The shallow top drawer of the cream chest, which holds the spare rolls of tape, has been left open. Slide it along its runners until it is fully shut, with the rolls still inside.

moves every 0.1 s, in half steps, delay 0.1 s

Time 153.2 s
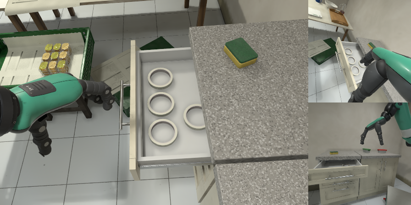C557 R456599307500600500567500574119t521486652i530630654m506630655

hold
R496510502500500496500
R488528505501500490500
R476552505503500482500
R464576508503500476500
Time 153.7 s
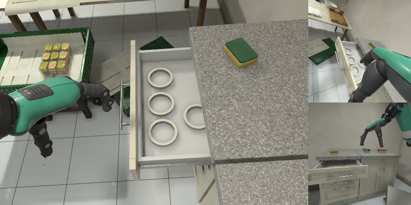C557 R454604308506600501567496574119t521486652i530630654m506630655

R460592508505498472500
R464598508506496470500
R468602506506496470500
R472606505506494470500
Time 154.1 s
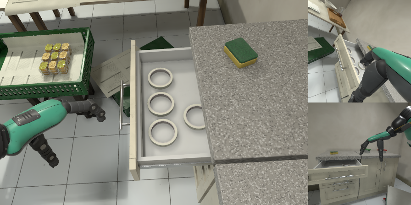C557 R447624310528596504563478575119t521486652i530630654m506630654

R478606503507492472500
R486606501507492474500
R496606500507492474500
R506608500505490474500
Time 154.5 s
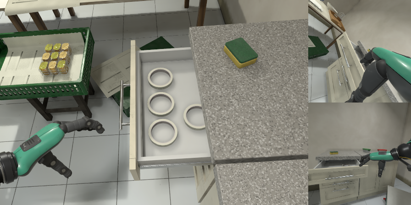C557 R444648310549587510552461576119t521486652i530630654m506630654

R518604499503490476500
R530596498501492476500
R544582496501494478500
R554564495499494482500
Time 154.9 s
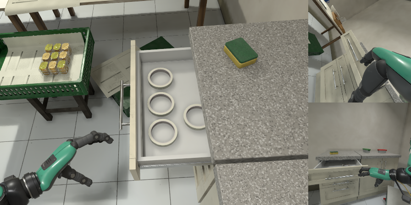C557 R449669310565574515538451578119t521486652i530630654m506630654

R554544497497496486500
R546524500498498492500
R540508502500500496500
R536500500
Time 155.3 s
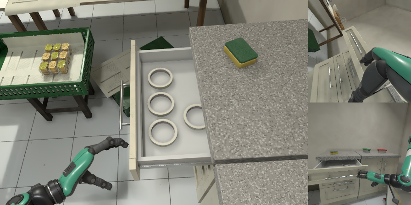C557 R461678310572568516531448580119t521486652i530630654m506630654

R540498502
R554500499
R566502501498500502500
R572500502m498502500
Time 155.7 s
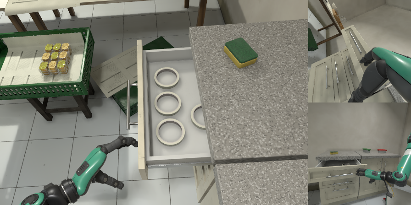C557 R471677311572568517530448580119t521486652i530630654m507629654

R576500500500502504500m498503500
R578500500
R578498502
R576498502m498502500
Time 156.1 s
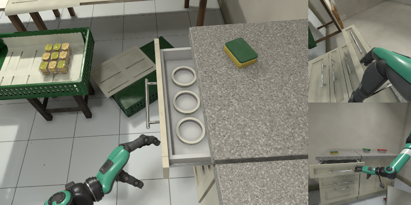C557 R487677311570569516532449580119t521486652i530630654m506630654

R574498502500502502500
R576498502
R576498502
R576498502500500502500
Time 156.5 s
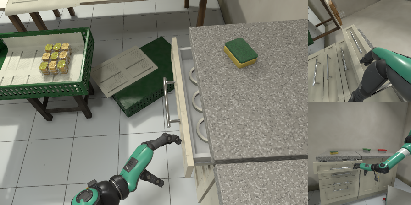C557 R503677312570570516532450580119t521486652i530630654m506630654

R572498502
R568498501502502502500
R556498501
R542498502
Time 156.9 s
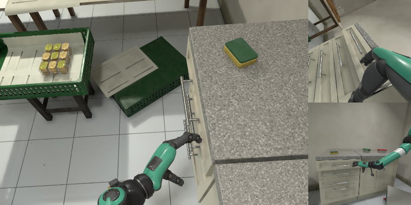C557 R518677313569571516533450580119t521486652i530630654m506631654

R530498502
R524498501
R516500499m500499500
Rm500499500
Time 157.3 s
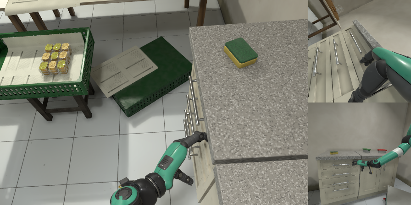C557 R525677313569571516533450580119t521486652i530630654m506631654

R506502500498502502500
R504502500
Rm499501501
hold
R494502498
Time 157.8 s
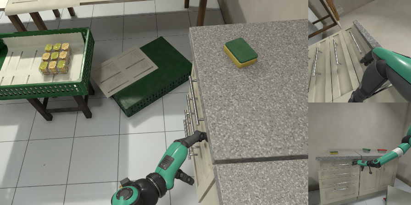C557 R525677313569571516532450580119t521486652i530630654m507630654

R478502499
R452494500
R428484498
R418472496
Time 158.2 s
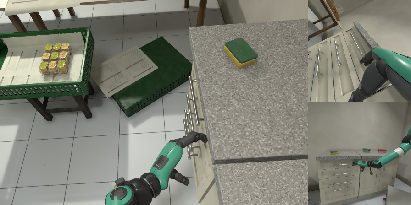C557 R519676313569571515533450580119t521486652i530630654m506631655

R416460498
R428458500
R448466499
R470478500
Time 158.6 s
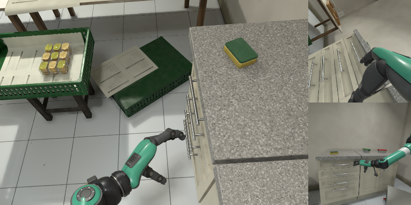C557 R502668312569571515533450580119t521486652i530630654m506631655

R490490499
hold
hold
hold
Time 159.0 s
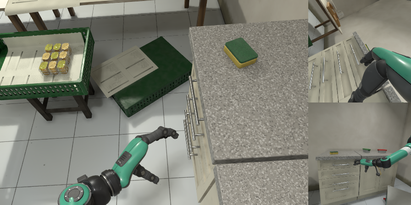C557 R498666312569571515534451580119t521486652i530630654m506631655

hold
hold
hold
hold
